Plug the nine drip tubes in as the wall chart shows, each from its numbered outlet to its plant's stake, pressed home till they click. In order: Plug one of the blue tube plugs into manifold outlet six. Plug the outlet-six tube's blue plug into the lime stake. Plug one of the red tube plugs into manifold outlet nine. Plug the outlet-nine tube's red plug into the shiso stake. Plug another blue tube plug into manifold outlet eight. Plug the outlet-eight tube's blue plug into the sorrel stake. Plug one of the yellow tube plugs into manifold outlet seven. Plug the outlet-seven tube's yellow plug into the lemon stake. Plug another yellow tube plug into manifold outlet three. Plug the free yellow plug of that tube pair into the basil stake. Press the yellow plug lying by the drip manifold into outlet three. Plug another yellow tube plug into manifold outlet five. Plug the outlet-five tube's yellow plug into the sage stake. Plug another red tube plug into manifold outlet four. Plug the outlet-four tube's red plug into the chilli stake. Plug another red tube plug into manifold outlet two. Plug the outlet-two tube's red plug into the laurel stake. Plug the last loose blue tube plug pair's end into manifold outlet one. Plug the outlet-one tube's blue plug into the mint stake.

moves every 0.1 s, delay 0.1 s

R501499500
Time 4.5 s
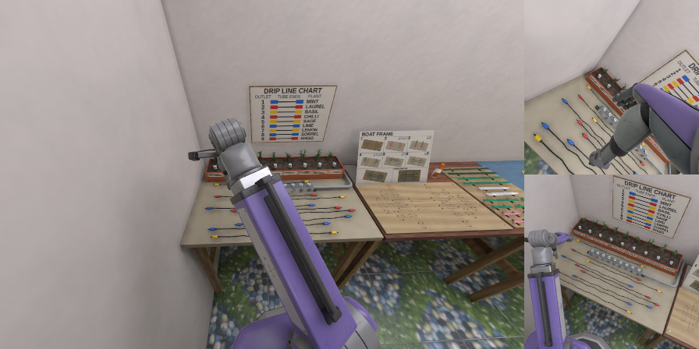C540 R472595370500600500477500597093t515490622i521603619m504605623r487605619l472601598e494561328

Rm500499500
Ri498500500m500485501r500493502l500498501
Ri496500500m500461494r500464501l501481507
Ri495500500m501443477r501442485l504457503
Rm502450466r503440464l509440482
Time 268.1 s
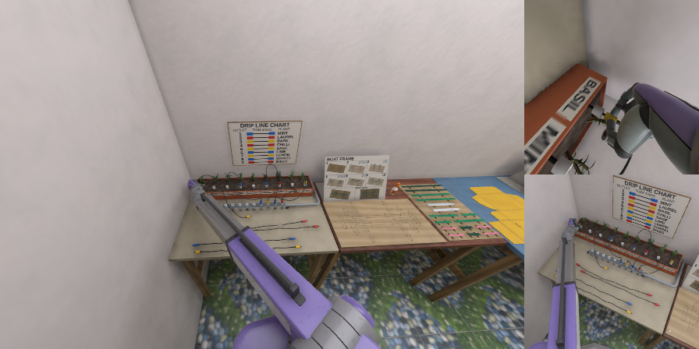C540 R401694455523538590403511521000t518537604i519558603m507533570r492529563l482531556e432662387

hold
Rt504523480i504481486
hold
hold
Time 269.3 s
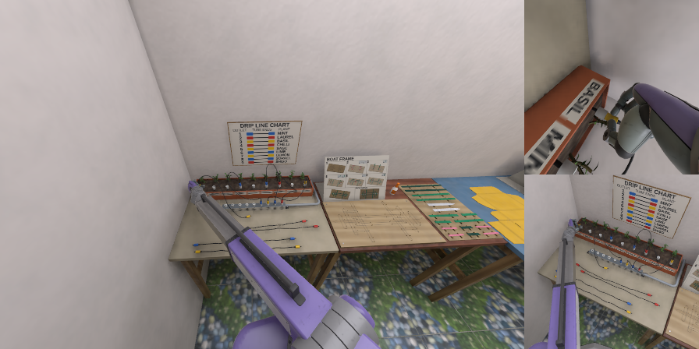C540 R400694457523538590403510520000t516538604i519558604m507533570r492529563l482531556e431663390

R503498502t503517488i503483488
R503497502t501506497i501494497r500500499
Rt499500500i500501500r501500500
Rt499500499r499500500
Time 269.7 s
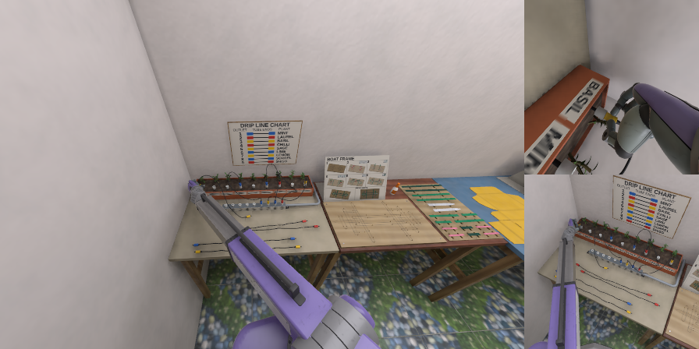C540 R401695455523538589403511521000t517536605i519559604m507533570r493529563l482531556e433663387

Rt499500499i500501500r499500500
Rt499499499
Rt499497499i499502501
Rt499493501i499506502m500500505r500500503l500500504
Rt500489500i498511502m499501510r500501506l500500505
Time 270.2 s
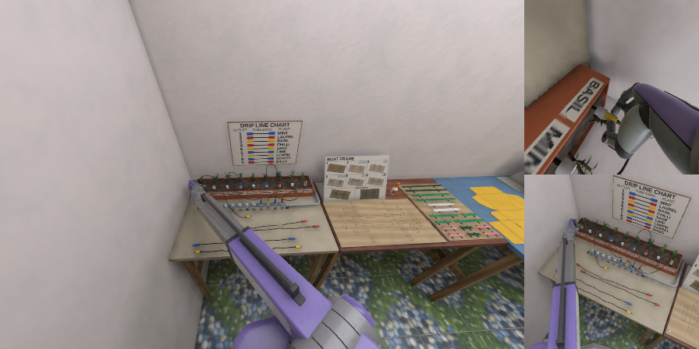C540 R402695455523538590403511521000t516535604i519561604m507533570r492529564l482531556e433663387

Rt501493501i498510501m499501511l500501509
Rt501497499i499504500m499503510r499502509l500501505
Ri500499500m500503507l501500506
Rm500501503r500500505l501500505
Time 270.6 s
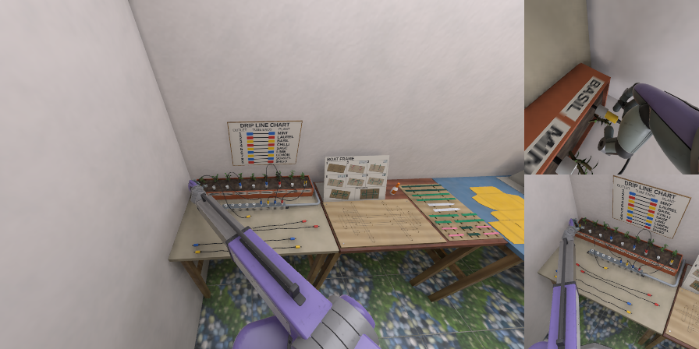C540 R402695456524538590403511521012t517526605i517572606m506534581r492530572l482531564e433663387

Rm500501503r500501503l500501505
hold
hold
R500489492500501500500
R499479486500503501500t500501500i500498500l500501501
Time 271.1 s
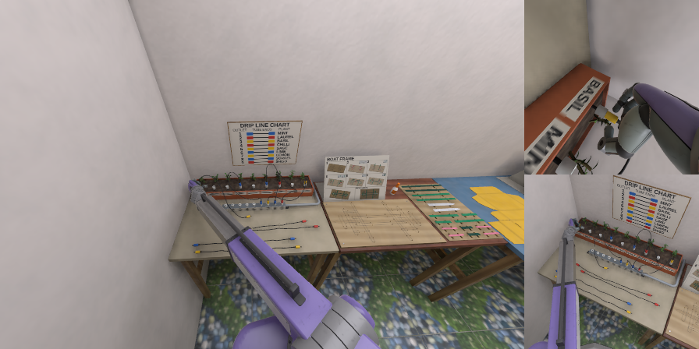C540 R402695455524538589403511521012t517526604i517570606m506536586r491532578l482532570e433663387

R501465480499507502500t500502500i500497499l500500501
R506456478498511503500t501506498i501493497m500499497r500499497l501500498
R519455476498514504500t501500500i500499500m500501500r500499500l500500501
R531459476498515504500t501500501i500502501m500501501
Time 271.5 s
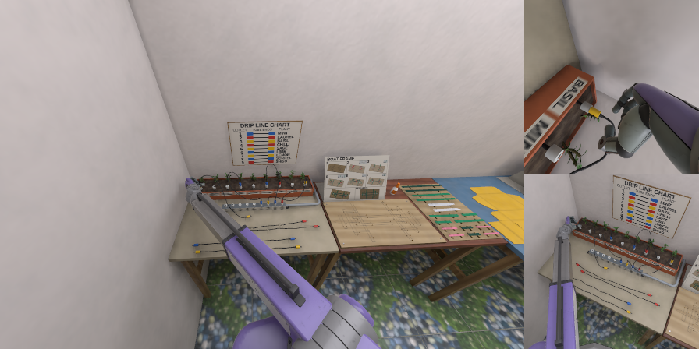C540 R402684449530540587405509529008t517528604i518566605m506536586r491532578l482532570e431653380

R543468475498515504500t500498501r500500501
R549477474498515504500
R552485473498516504500
R553491473498516504500
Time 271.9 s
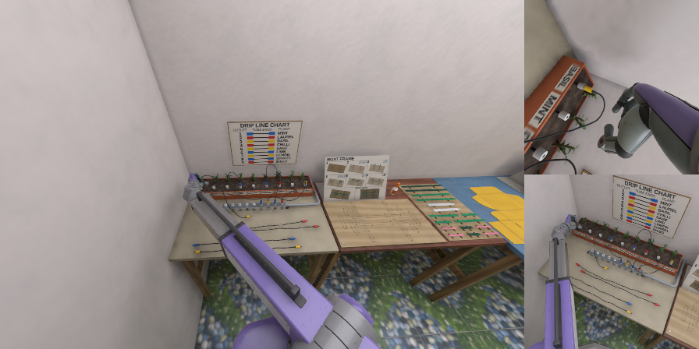C540 R417672439543544579411505546010t518528604i518568605m506537587r491531579l481532571e437641370

R554496473498516504500
R554499473498516504500
R554504472498516504500
R554508473498516504500
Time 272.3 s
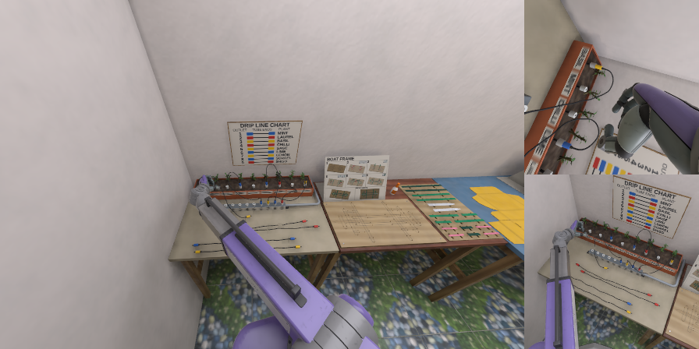C540 R440670427556550566424501565010t518527604i518568605m506537587r491531579l481532571e452638358

R553513474498516503500
R551518475497516503500
R547526476497515504500
R543534479497515504500
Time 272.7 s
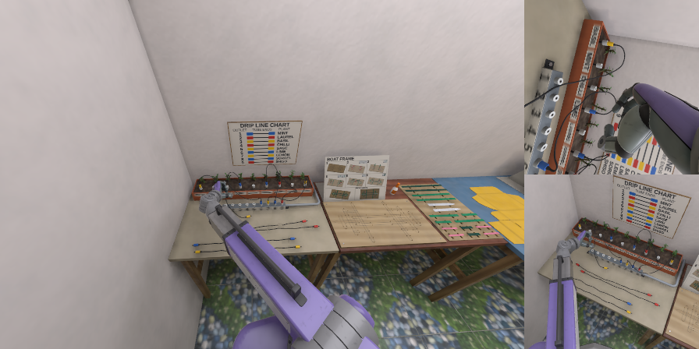C540 R457675418565554554436500577010t518527604i518568605m506537587r491531579l481532571e460640352

R537543483498516504500
R530549487498516504500
R522553492497515504500
R516552495497514504500
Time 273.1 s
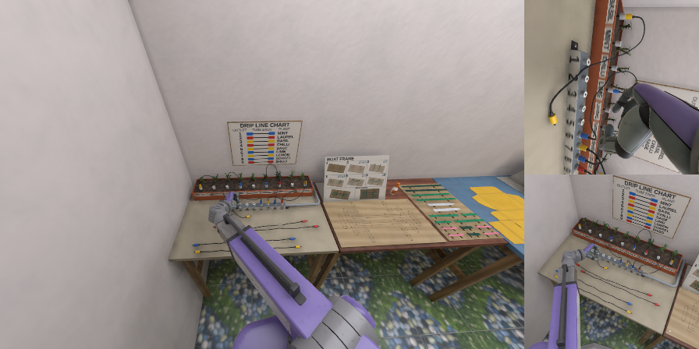C540 R471690410571559539453499588010t518527604i518568605m506537587r491531579l481532571e466651349

R511547498498512503500
R507539499498509503500
R505529500499505502500
R505521500
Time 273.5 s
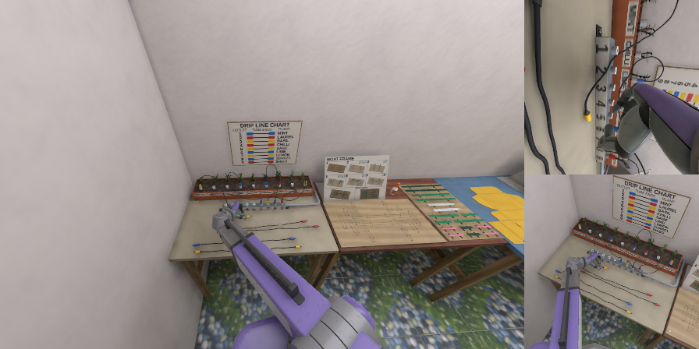C540 R476709409573563525467500595010t518527604i518568605m506537587r491531579l481532571e465665352

R504512500
hold
hold
hold
